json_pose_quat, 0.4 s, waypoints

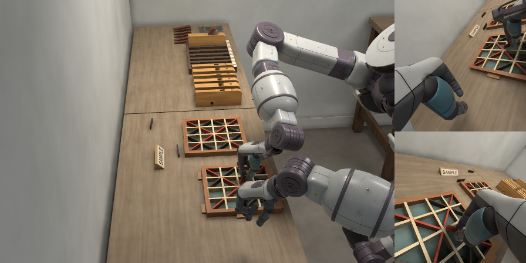R 654 77 48, 11 0 -99, 58 -81 6, 0, tips 21 47 154, 24 69 156, 9 55 83. L 681 381 134, 0 0 -100, -81 59 0, 5, tips 22 -40 153, 24 -76 155, 9 -55 93. Base. Camera 898 1373 1109, -5 -83 -55, -100 7 -2
{"right": {"position": [0.654, 0.077, 0.048], "rotation": [0.016, 0.951, 0.305, 0.055], "gripper": 0.000, "thumb": [0.021, 0.047, 0.154], "index": [0.024, 0.069, 0.156], "middle": [0.009, 0.055, 0.083]}, "left": {"position": [0.681, 0.381, 0.134], "rotation": [0.000, 0.454, -0.891, -0.001], "gripper": 0.005, "thumb": [0.022, -0.040, 0.153], "index": [0.024, -0.076, 0.155], "middle": [0.009, -0.055, 0.093]}, "base": [0.000, 0.000, 0.000]}

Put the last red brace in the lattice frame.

{"right": {"position": [0.652, 0.074, 0.040], "rotation": [0.024, 0.954, 0.294, 0.042], "thumb": [0.023, 0.054, 0.152], "index": [0.025, 0.062, 0.154]}, "left": {"thumb": [0.021, -0.039, 0.154], "middle": [0.008, -0.054, 0.093]}}
